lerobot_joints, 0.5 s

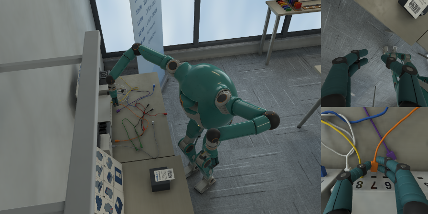R joints 77 99 -88 90 106 -58 -61, 415 -545 793, -1 2 -100, 41 91 2, 10, tips 0 -15 145, 12 11 146, -12 13 147. L joints 84 115 -61 122 -69 82 -60, 361 405 986, 1 -5 -100, 1 -100 5, 30, tips 0 24 145, 12 -23 146, -12 -23 146. Torso joints 431. Base. Camera 1098 1029 2312, -42 -59 -69, -79 61 -5
{"right_j1.pos": 77.5, "right_j2.pos": 99.3, "right_j3.pos": -88.3, "right_j4.pos": 89.8, "right_j5.pos": 105.6, "right_j6.pos": -58.1, "right_j7.pos": -61.4, "right_grip.pos": 8, "right_thumb_x.pos": 0.0, "right_thumb_y.pos": -15.0, "right_thumb_z.pos": 144.9, "right_index_x.pos": 11.5, "right_index_y.pos": 11.4, "right_index_z.pos": 146.4, "right_middle_x.pos": -11.5, "right_middle_y.pos": 12.9, "right_middle_z.pos": 146.8, "left_j1.pos": 83.7, "left_j2.pos": 114.9, "left_j3.pos": -60.5, "left_j4.pos": 121.7, "left_j5.pos": -68.6, "left_j6.pos": 82.0, "left_j7.pos": -59.8, "left_grip.pos": 24, "left_thumb_x.pos": 0.0, "left_thumb_y.pos": 24.3, "left_thumb_z.pos": 145.4, "left_index_x.pos": 11.5, "left_index_y.pos": -22.9, "left_index_z.pos": 146.5, "left_middle_x.pos": -11.5, "left_middle_y.pos": -22.9, "left_middle_z.pos": 146.4, "t1.pos": 431.4, "forward.pos": 0.0, "left.pos": 0.0, "turn_left.pos": 0.0}

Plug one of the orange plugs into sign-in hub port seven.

{"right_j1.pos": 77.8, "right_j2.pos": 98.9, "right_j3.pos": -88.0, "right_j4.pos": 89.4, "right_j5.pos": 104.2, "right_j6.pos": -58.4, "right_j7.pos": -60.5, "right_grip.pos": 0, "right_thumb_x.pos": 0.0, "right_thumb_y.pos": -1.0, "right_thumb_z.pos": 138.9, "right_index_x.pos": 11.5, "right_index_y.pos": 0.4, "right_index_z.pos": 141.4, "right_middle_x.pos": -11.5, "right_middle_y.pos": 0.9, "right_middle_z.pos": 141.8, "left_j1.pos": 83.7, "left_j2.pos": 114.9, "left_j3.pos": -60.6, "left_j4.pos": 121.7, "left_j5.pos": -68.6, "left_j6.pos": 82.0, "left_j7.pos": -59.8, "left_grip.pos": 24, "left_thumb_x.pos": 0.0, "left_thumb_y.pos": 24.1, "left_thumb_z.pos": 145.3, "left_index_x.pos": 11.5, "left_index_y.pos": -22.9, "left_index_z.pos": 146.4, "left_middle_x.pos": -11.5, "left_middle_y.pos": -23.6, "left_middle_z.pos": 146.2, "t1.pos": 431.3, "forward.pos": 0.1, "left.pos": 0.0, "turn_left.pos": 0.0}
